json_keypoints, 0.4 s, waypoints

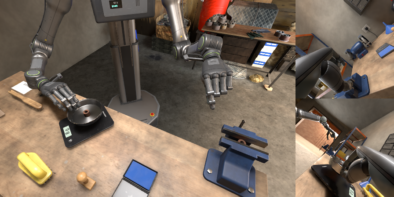R 541 -357 964, 57 46 -68, 49 46 73, 0, tips 19 46 147, 26 63 150, 5 63 150, -15 72 144, -32 60 130. L 812 145 1085, 61 -10 -79, -66 50 -56, 38, tips 18 -17 148, 18 -95 149, 7 -52 88, -11 -48 79, -25 -47 70. Camera 1081 -176 1463, -67 21 -71, 31 95 -1
{"right": {"points": [471.7, -412.2, 1045.6, 535.7, -361.7, 957.0, 545.6, -352.4, 971.7], "thumb": [18.9, 46.4, 147.1], "index": [25.9, 63.2, 149.6], "middle": [5.5, 63.0, 149.7], "ring": [-15.0, 72.1, 143.9], "little": [-32.4, 60.1, 130.2]}, "left": {"points": [739.0, 156.3, 1179.7, 792.6, 159.2, 1068.4, 830.9, 129.9, 1101.4], "thumb": [17.6, -16.8, 148.1], "index": [17.9, -94.6, 149.4], "middle": [6.9, -51.6, 88.4], "ring": [-11.5, -48.0, 78.6], "little": [-25.2, -47.0, 70.4]}}

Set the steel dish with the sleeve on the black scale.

{"right": {"points": [473.8, -410.0, 1022.5, 535.6, -360.1, 932.0, 545.8, -350.7, 946.5], "thumb": [20.0, 73.5, 135.1], "index": [23.5, 44.5, 141.5], "middle": [5.7, 52.8, 144.5], "ring": [-14.9, 70.9, 143.4], "little": [-32.3, 60.1, 130.2]}, "left": {"points": [738.7, 156.5, 1179.9, 792.3, 159.3, 1068.7, 830.6, 130.0, 1101.7], "thumb": [17.6, -17.3, 148.1], "index": [17.6, -94.0, 149.4], "middle": [7.3, -52.2, 87.8], "ring": [-11.5, -48.1, 78.7], "little": [-24.9, -47.0, 70.5]}}
